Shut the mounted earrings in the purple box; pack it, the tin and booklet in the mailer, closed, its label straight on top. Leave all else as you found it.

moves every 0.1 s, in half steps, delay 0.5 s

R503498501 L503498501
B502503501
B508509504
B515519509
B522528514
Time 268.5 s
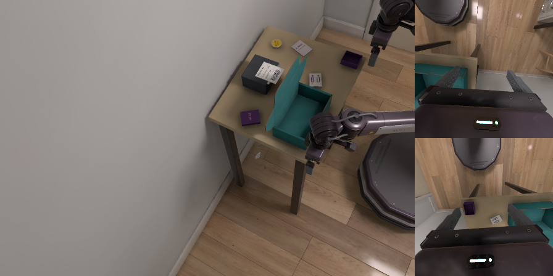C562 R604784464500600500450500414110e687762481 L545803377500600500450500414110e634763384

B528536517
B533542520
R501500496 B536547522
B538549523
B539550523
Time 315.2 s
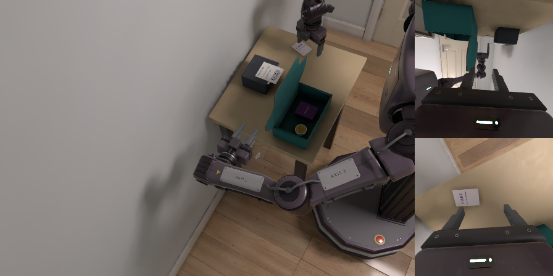C562 R553824511500600499564499423092e616718527 L492795407551517584414500552039e521745328

R501498497
R501500497
R501510497
R502522499
R500532500
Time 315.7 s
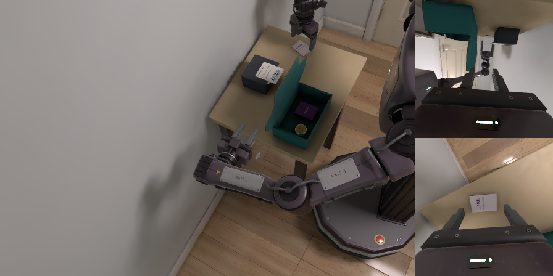C562 R550826518500600499563500422092e614719527 L492795406551517584414500552039e521746328

R500536500
R502532499
R501524497
R501512497
hold
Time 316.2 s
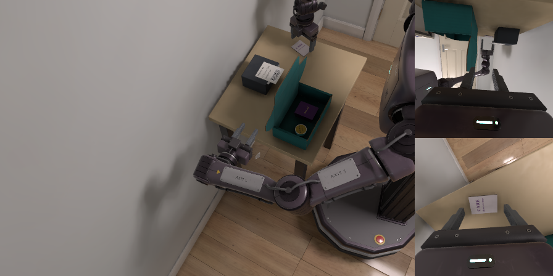C562 R549831518500600499563500422092e612721526 L492795406551517584414500552039e521746328

hold
R504498499500500500478
hold
hold
hold
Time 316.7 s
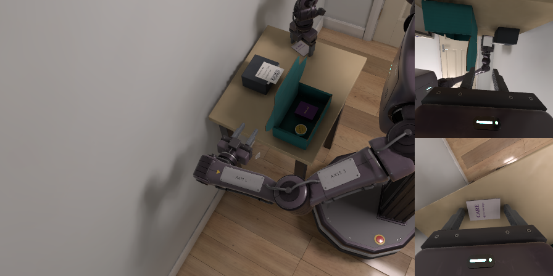C562 R549836518500600500563500422092e610723526 L492795406551517584414500552039e521746328

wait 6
R501498496
hold
hold
hold
R503476495
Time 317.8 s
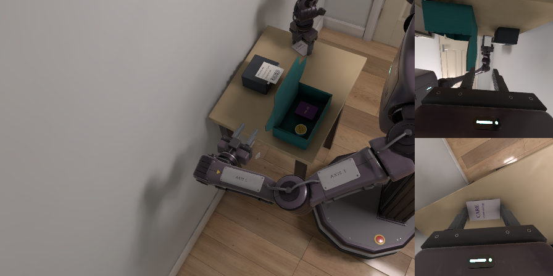C562 R549836518500600500563500422073e610723526 L492795406551517584414500552039e521746328

R504454486500498500500
R512444459500496500500
R524444428e511480501 Le498500507
R527448412500496500500
R529454403500494500500
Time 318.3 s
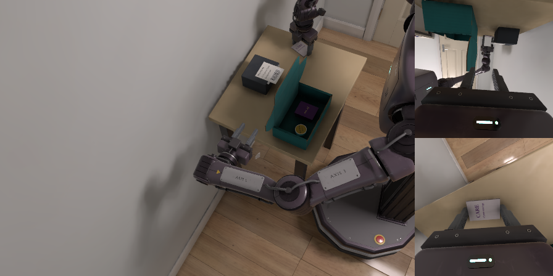C562 R549836517500600500563500422073e610723526 L492795406551517584414500552039e521746328

R530458401499494498500
R528458401499492498500
R530458401499492498500e462484491
R527460399500492500500e450482488
R516468397500484500500e429486480
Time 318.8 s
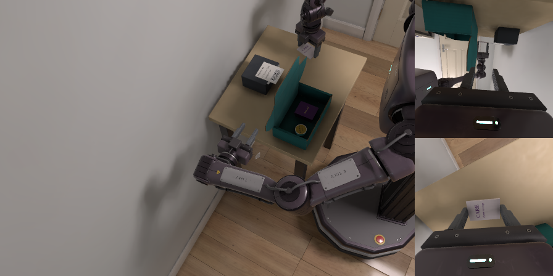C562 R555820498499600500566500425073e615718527 L492795406551517584414500552039e521746328

R501480395498476501500e408486468 L504496501500500500500
R479496398497476499500
R459508400497480499500
R450514405500484500500 L504498499
R449512409501488502500
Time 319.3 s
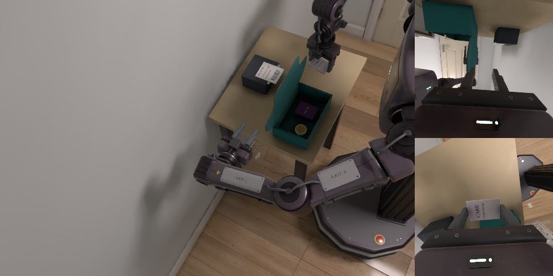C562 R561810473499600500571501430073e608715525 L492795406551517584414500552039e521746328

R459510429499492503500e435506440
R474508451498494501500
R488502476
hold
hold
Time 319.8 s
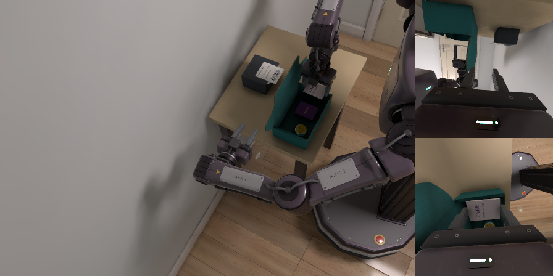C562 R550811443500600500584500446073e575716507 L492795406551517584415500552039e521746328

hold
hold
hold
R501500502
R501500504
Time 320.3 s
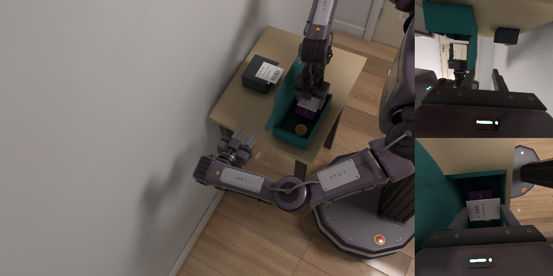C562 R546812436500600499585499448073e569716501 L492795406551517584415500552039e521746328

hold
hold
hold
R503520503
R500542506
R498556507
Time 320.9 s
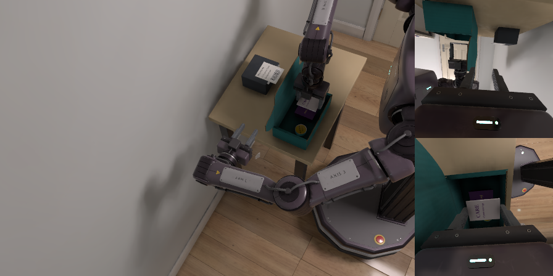C562 R546813437500600499585500448073e569716501 L492795406551517584415500552039e521746328

R495560506
R499546504
R501526502498500501510
R503510501498500501506
R503502501
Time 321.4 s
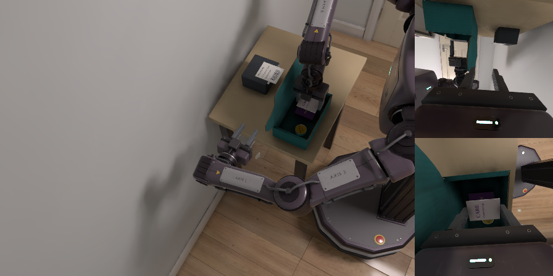C562 R546819437500600499585499448073e569721501 L492795406551517584415500552039e521746328

hold
hold
hold
hold
hold
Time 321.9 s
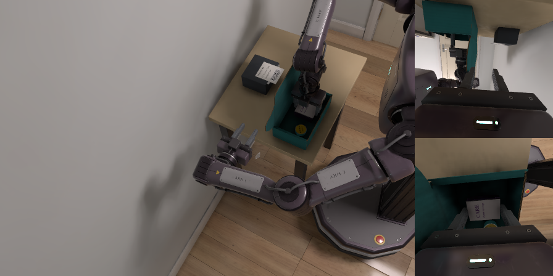C562 R545828438500600498585499448081e569725500 L492795406551517584415500552039e521746328

hold
hold
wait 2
R504478501 L527498494
R504454501500500500461e501470502 L546500486e533530437
R508428498 L557500487e542526426
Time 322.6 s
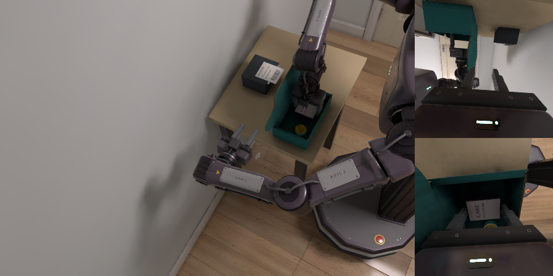C562 R545828438500600498585499448079e569725500 L492795406551517584415500552039e521746328

R515416500497500503500 L562498498e541520437
R531436520484500509500 L556496525e531518463
R548466542472500517500e622488603 L546496553
R544486555466500519500e656502605 L538498562
R533494559466500519500 L533498553
R525496559468500518500 L528498542
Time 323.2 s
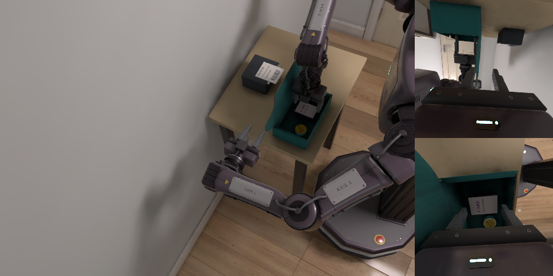C562 R546816438500600498585499448070e571717503 L501796404551517584415500552039e531752312

R523494560469500520500 L523500535
R524494564467502521500 L522498531
R523492568465502521500 L517498522500500500460
R519490576460500525500 L509498510
R506486574456500528500
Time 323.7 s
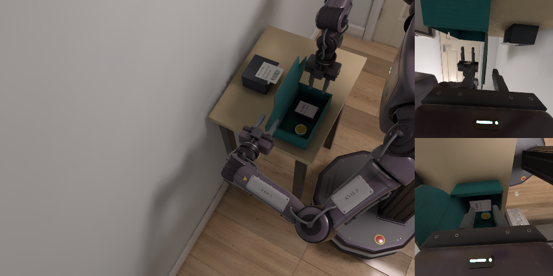C562 R555809449486596474586499448040e603717524 L511795416551517584415500552039e534757312

R491480566456500528500
R471476555456500526500
R450472543456500526500
R439468532458500526500
R431468521463500524500
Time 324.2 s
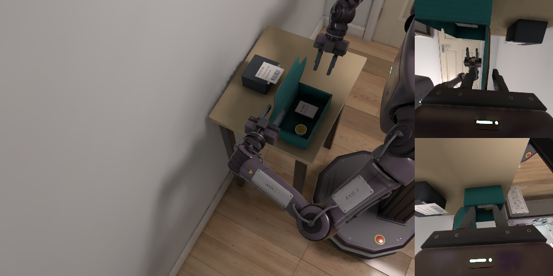C562 R561807469465573441585499448040e653722523 L516795423551518584415500552039e535760314

R438472511470500520500
R453478502479500513500
R472484498488502508500
R491492497495502504500
R499496496
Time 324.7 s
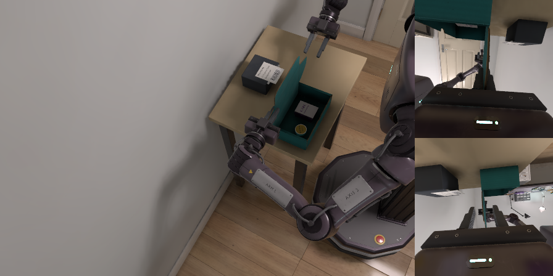C562 R548800483451533419586499448040e643724526 L515795423551518584415500552002e535760314

hold
hold
hold
hold
R501498496 L503498495
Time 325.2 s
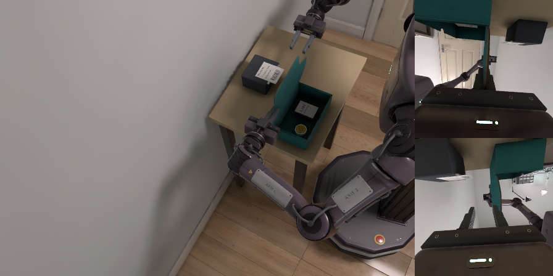C562 R539796484449517416586500448040e635726527 L516795423551518584415500552002e535760314

hold
R503496495
hold
R501498497
R499498496
R492498481
R487498466
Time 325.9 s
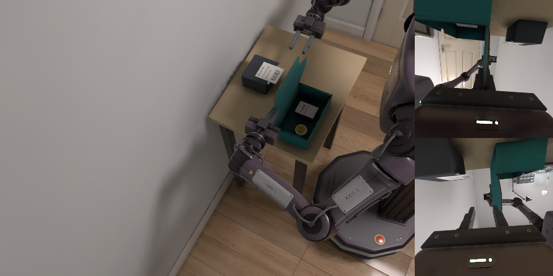C562 R539796484449517416585500448040e635726527 L516795423551517584414500552002e535760313

R493498450
R502498439
R518498436
R529498437
R517498434500498500500
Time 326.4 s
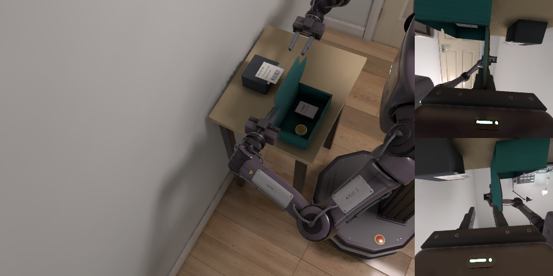C562 R537796480449517416585500448040e634727527 L516795423551518584414500552002e535760313

R493500431
R475498432
R468498437500500500467e448512501
R471498446e449512499
R476498457e460512498
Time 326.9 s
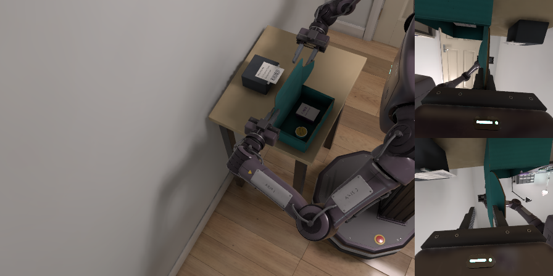C562 R541796466449517416585500448040e636727527 L516795422553518583415500553003e535760314

R484496467e468508497
hold
hold
hold
hold
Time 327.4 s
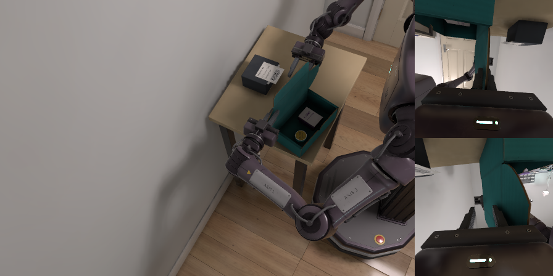C562 R534796451450517415586500449040e625730527 L514795421552518583415500553006e534759314

hold
hold
hold
R498496501
R502496518500502500538
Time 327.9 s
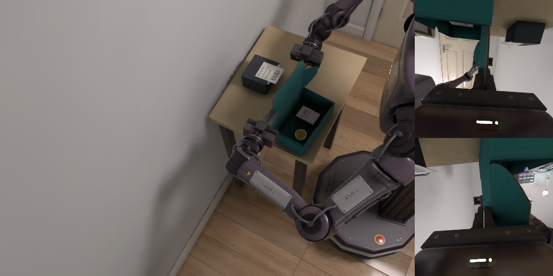C562 R533796450450517415586500449002e624730527 L514795420552518584415500553004e534759313

R503498537
R504498553
R505498563
R508498567
R513500569
R516500566
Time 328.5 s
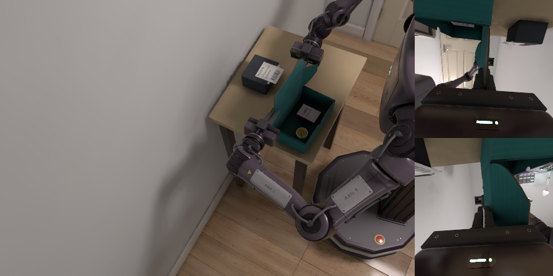C562 R534796454450517415586499449004e626729527 L516795422552518583415500553003e535760314

R517498553
R512498540
R507498521
hold
R501498497
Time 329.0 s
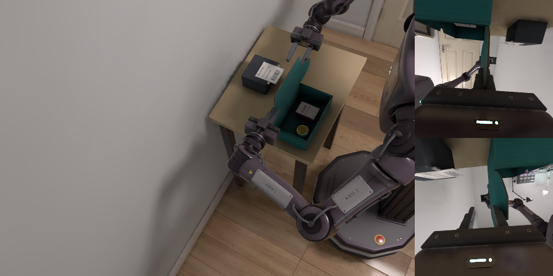C562 R536796472449518416586499448040e632728527 L516795423551518584415500552002e535760314

hold
R501498497501500502516 L504498499500500500521
hold
hold
L501500497
hold
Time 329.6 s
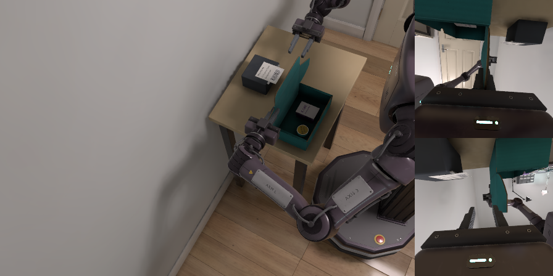C562 R538796479449517416586499448040e634727527 L516795423551518584415500552002e535760314

hold
hold
hold
hold
hold
L501494497
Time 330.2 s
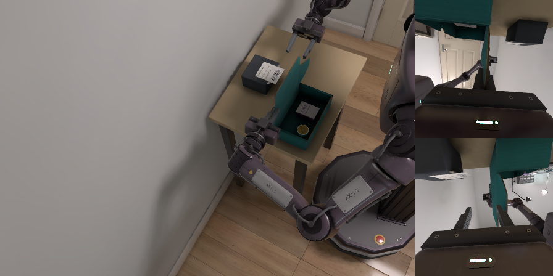C562 R538796479449517416586500448056e634727527 L516795423551518584415500552002e535760314

L502482499
L504468501
L508454504
L509446510
L517450522
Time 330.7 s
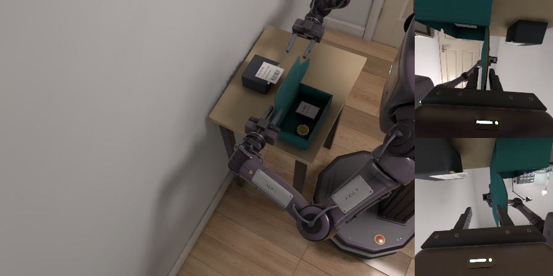C562 R537796479449517416586500448056e634727527 L516796423551518584415500552023e535760314

L523458533
L523466533
L518476524
L510486512
hold
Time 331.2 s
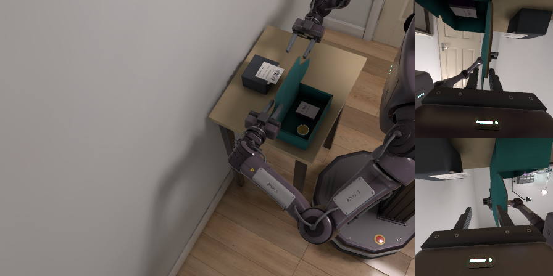C562 R537796479449517416586500448056e634727527 L517785425551518584415500552023e536760312

hold
L501500497500500500476
L501500497
hold
hold
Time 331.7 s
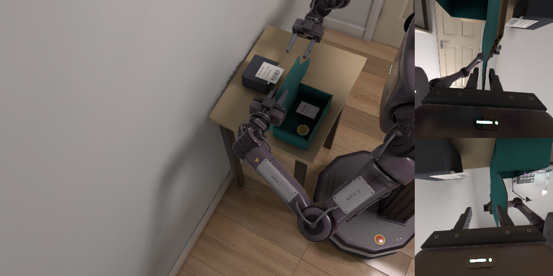C562 R537796479449517416586500448056e634727527 L521778432551518584415500552023e535761314

hold
hold
hold
hold
R508498479
R513498460
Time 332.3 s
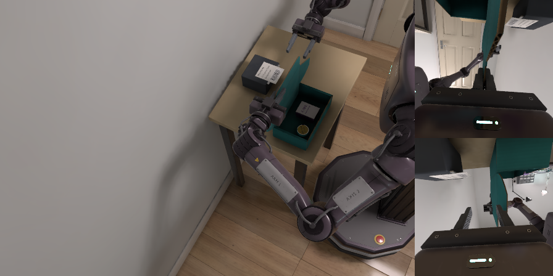C562 R537796479449517416586500448056e634727527 L521778432551518584415500552002e535761314

R521498454
R524498451
R521498447
R509498443
R495498443
R481498445
